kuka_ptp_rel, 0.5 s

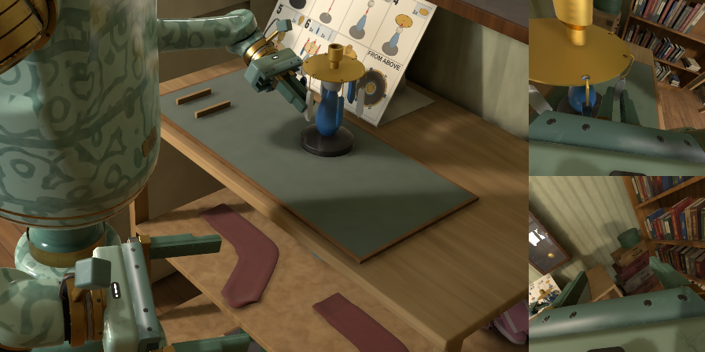R joints -52 46 41 125 -40 32 -86, 359 -391 1085, 87 49 -7, 46 -85 -25, 110. L joints -20 16 42 91 120 -85 117, 313 436 847, 76 -50 -41, -53 -84 3, 13. Torso joints 388. Base. Camera 513 -1008 1656, -15 81 -56, 98 21 4

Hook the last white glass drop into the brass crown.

L: PTP_REL {A1 0.04, A2 -0.35, A3 0.13, A4 0.14, A5 -0.34, A6 0.26, A7 -0.38}
L: GRIP(27.9)
